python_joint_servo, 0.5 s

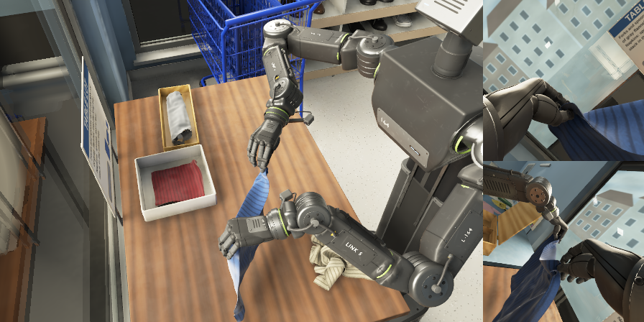R joints 75 63 -80 135 31 -39 57, 482 -86 1154, 41 34 -85, 65 54 53, 0, tips 16 47 102, 18 56 105, 5 36 103, -11 41 102, -23 43 92. L joints 46 22 -35 102 14 -60 29, 659 80 1155, 55 -15 -82, -79 22 -57, 0, tips 15 -31 105, 22 -40 105, 3 -40 107, -11 -39 102, -23 -40 92. Torso joints 824. Base. Camera 791 508 1906, -26 -62 -74, -91 42 -3
right.servo_j([1.309, 1.107, -1.398, 2.358, 0.543, -0.674, 0.991])
right.gripper.move(0.000)
right.move_thumb(0.016, 0.047, 0.102)
right.move_index(0.018, 0.056, 0.105)
right.move_middle(0.005, 0.036, 0.103)
right.move_ring(-0.011, 0.041, 0.102)
right.move_little(-0.023, 0.043, 0.092)
left.servo_j([0.802, 0.378, -0.616, 1.777, 0.247, -1.047, 0.514])
left.gripper.move(0.000)
left.move_thumb(0.015, -0.031, 0.105)
left.move_index(0.022, -0.040, 0.105)
left.move_middle(0.003, -0.040, 0.107)
left.move_ring(-0.011, -0.039, 0.102)
left.move_little(-0.023, -0.040, 0.092)
torso.move(0.824)
base.move(0.000, 0.000, 0.000)

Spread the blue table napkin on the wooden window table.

right.servo_j([1.310, 1.107, -1.404, 2.359, 0.537, -0.673, 0.995])
right.move_thumb(0.015, 0.061, 0.095)
right.move_index(0.018, 0.044, 0.102)
right.move_middle(0.004, 0.033, 0.102)
left.servo_j([0.800, 0.380, -0.617, 1.777, 0.247, -1.044, 0.515])
left.move_thumb(0.015, -0.055, 0.094)
left.move_index(0.016, -0.029, 0.100)
left.move_middle(0.004, -0.032, 0.102)
left.move_ring(-0.011, -0.038, 0.102)
torso.move(0.841)
